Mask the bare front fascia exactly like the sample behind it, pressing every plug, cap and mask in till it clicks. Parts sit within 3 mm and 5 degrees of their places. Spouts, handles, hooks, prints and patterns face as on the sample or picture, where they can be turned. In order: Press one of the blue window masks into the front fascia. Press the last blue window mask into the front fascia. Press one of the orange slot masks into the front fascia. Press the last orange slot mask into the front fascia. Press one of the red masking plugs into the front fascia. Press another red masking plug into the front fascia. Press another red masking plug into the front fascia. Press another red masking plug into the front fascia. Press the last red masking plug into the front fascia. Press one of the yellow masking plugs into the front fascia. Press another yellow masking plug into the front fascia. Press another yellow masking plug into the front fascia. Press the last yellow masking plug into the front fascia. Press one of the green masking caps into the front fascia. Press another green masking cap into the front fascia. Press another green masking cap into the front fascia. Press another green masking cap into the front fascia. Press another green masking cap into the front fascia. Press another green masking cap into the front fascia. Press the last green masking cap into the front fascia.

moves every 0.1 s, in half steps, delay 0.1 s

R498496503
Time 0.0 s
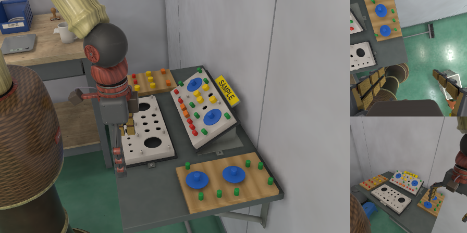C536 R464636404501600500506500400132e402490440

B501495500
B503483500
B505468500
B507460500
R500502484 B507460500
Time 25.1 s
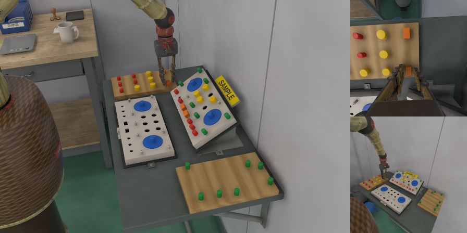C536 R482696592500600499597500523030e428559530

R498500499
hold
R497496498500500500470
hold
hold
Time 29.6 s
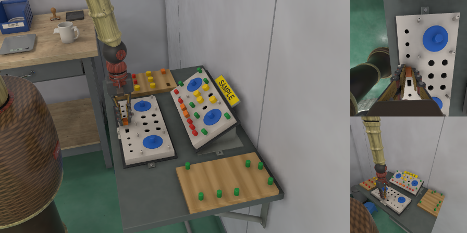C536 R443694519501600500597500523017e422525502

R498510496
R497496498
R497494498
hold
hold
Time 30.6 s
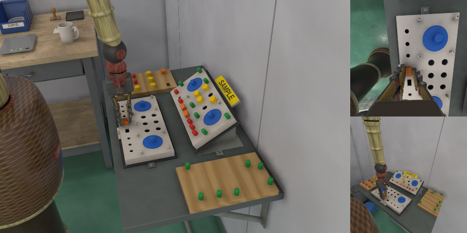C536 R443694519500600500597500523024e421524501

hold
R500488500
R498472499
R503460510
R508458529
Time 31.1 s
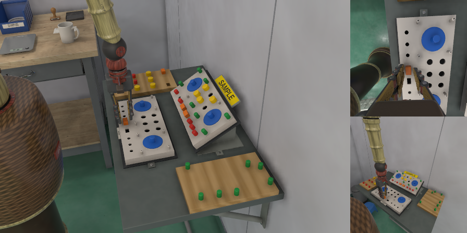C536 R443690519500600500597500523028e420522501

R517464556
R525476578
R529488592
R533494597
R531496596
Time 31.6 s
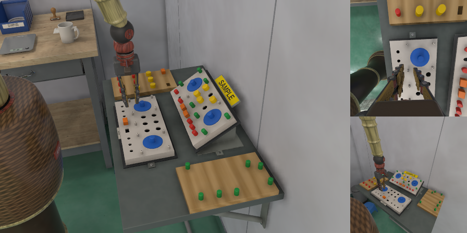C536 R449684539500600499597500523028e417520506

R531496596
R531494596
R530494598
R530496598
R530498598
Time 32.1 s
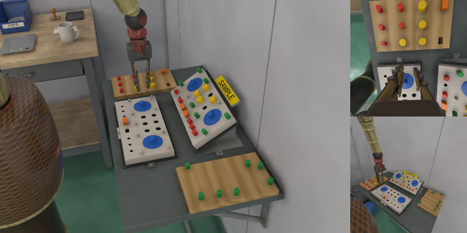C536 R458684563500600499597500523028e418529518

R531496596
R531496596
R531496596
R530496598
R530500598
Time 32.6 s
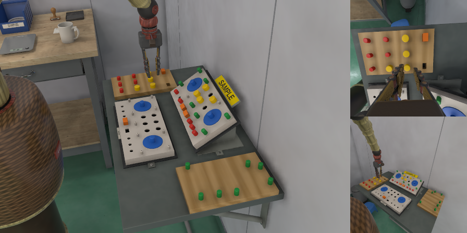C536 R467684593500600499597501523028e419543529

R531508596
R527516585
R521520570
R514524547
R507522523
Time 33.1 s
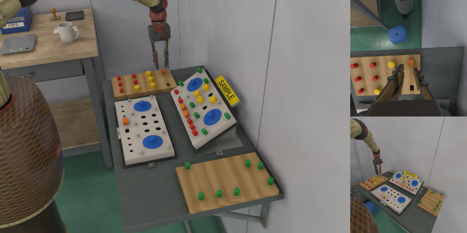C536 R475688616499600499597501523028e421567539

R501514508
R499504502
hold
hold
hold
R497510495
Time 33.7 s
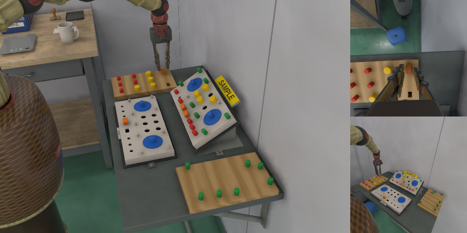C536 R476692619500600499597500523028e421576541

R497522495
R497522495
R498508496
R497500495
hold
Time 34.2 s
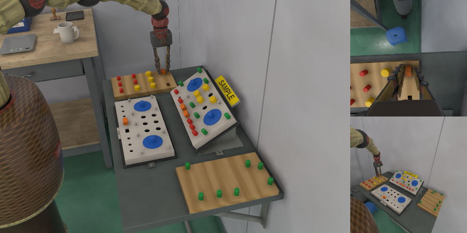C536 R476696619500600499597500523028e422580541

hold
R495494496501500498472
hold
hold
R498496496
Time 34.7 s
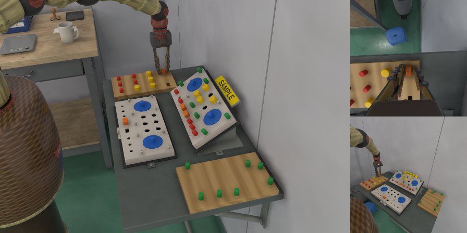C536 R476697619500600500597500523028e421579541

hold
hold
hold
hold
hold
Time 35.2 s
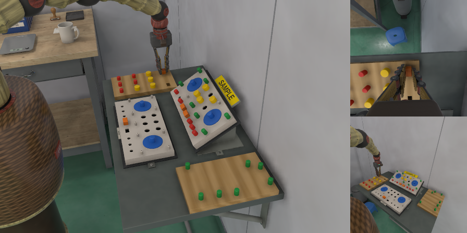C536 R476697619500600500597500523017e421579541

hold
R497492495
R497476495
R496460492
R491450475
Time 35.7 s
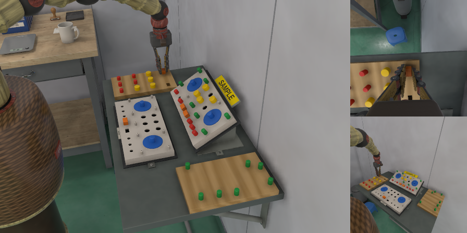C536 R476696619500600500597500523017e421578541

R485450455
R479452430
R474460410499500502500
R473474399
R471482398
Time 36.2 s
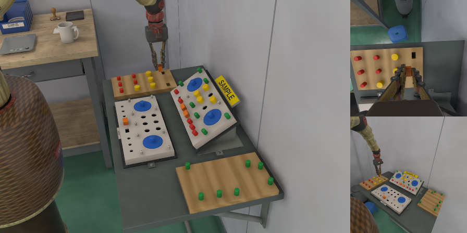C536 R472684605501600501597499523017e420553535

R471492398
R471494398
R470496397
R471496395
R471496395
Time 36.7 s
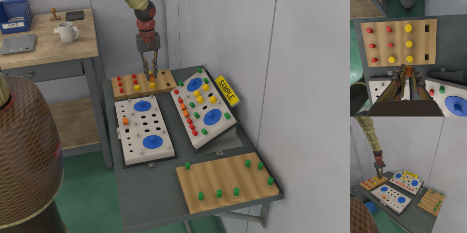C536 R465683581501600501597499523017e419535523

R470496397
R471496398
R470496397
R471496395
R472498396
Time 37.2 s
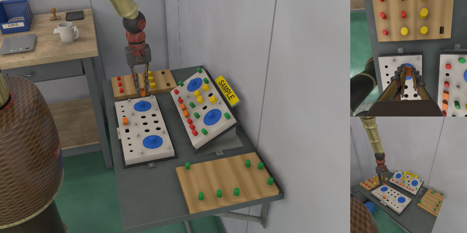C536 R457682550501600501597499523017e418523510

R471498398
R470498397
R470500397
R471506401
R476514415
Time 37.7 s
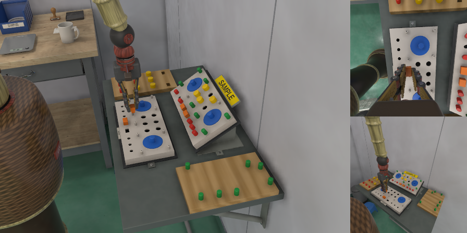C536 R451683525501600501597499523017e419517497

R481520434
R487524462
R492524484
R497514495500500500500
hold
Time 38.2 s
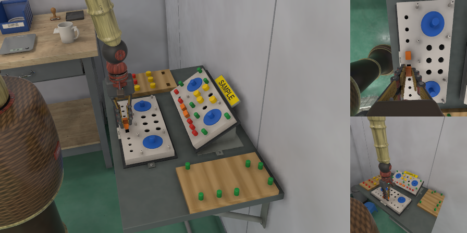C536 R446689508500600500597500523017e422519492

hold
hold
hold
R498502499
R500506500
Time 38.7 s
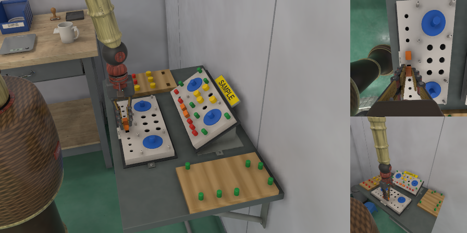C536 R446690507500600500597500523017e423520492

R500512497
R500518497
R498528499
R497532498
R497526498
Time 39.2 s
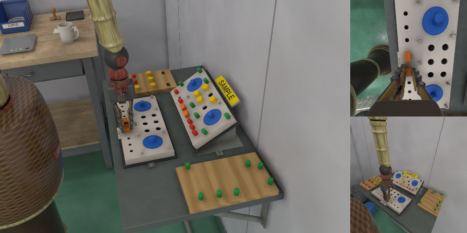C536 R446694508500600500597500523017e425524494

R498522496
R498510496
R498496496
R498494496
R498492496
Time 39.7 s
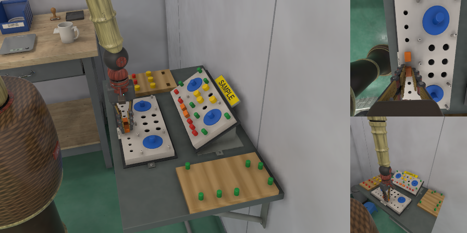C536 R446694508500600500597500523017e425524494

hold
hold
R497496498
R497496498500500500500
hold
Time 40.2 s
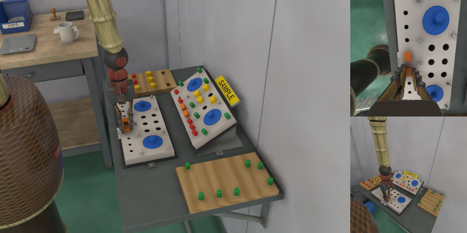C536 R446694508501600500597499523017e425524494

hold
R498496499
hold
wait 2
R498496499500500500511
hold
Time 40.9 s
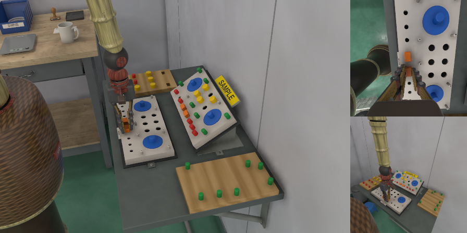C536 R446694508501600500597499523017e425524494

hold
hold
hold
R497498498
R497494498
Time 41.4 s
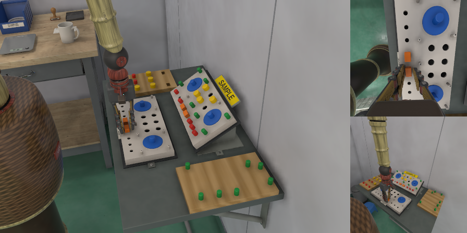C536 R446694508501600500597499523028e425524494

R497478500
R497464510
R492462532
R487470556
R482480578
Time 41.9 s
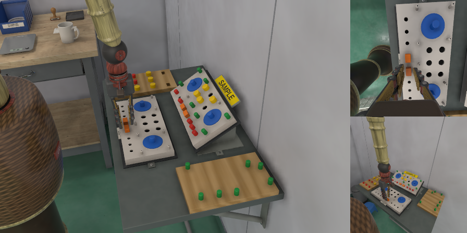C536 R445689511501600500597499522028e421519494

R481488592
R479494598
R477496599
R477496599
R477496599
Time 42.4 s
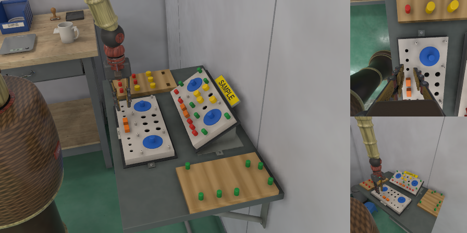C536 R440686536501600499597499523028e413520508

R477496599
R477498599
R479500601
R480504596
R482510580
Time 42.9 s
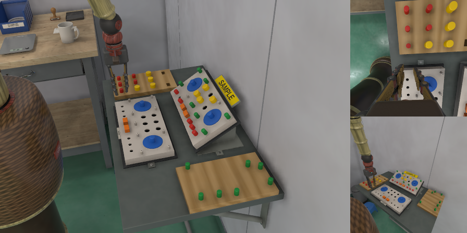C536 R434687564501600499597500523028e406526521

R484516562
R490518538
R495516519
R498506506
hold
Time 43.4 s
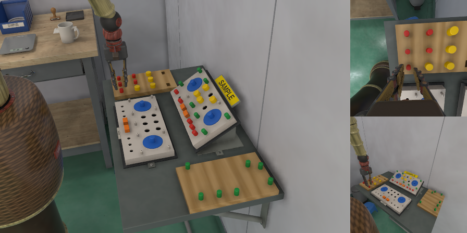C536 R431691579500600499597500522028e403534530

R497496498
hold
hold
R498498499
R498512499
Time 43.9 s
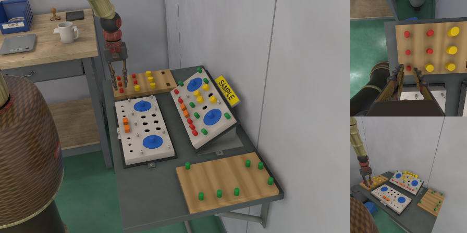C536 R431692579500600500597500523028e403534530

R498524499
R498522499
R498510499
R498502496
hold
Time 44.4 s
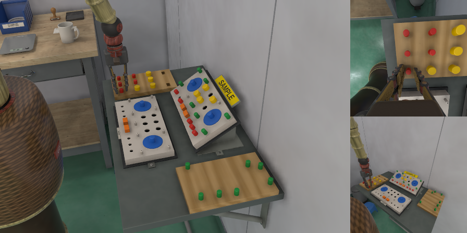C536 R431697580500600500597500523028e404538531

hold
R498496499500500500472
hold
hold
hold
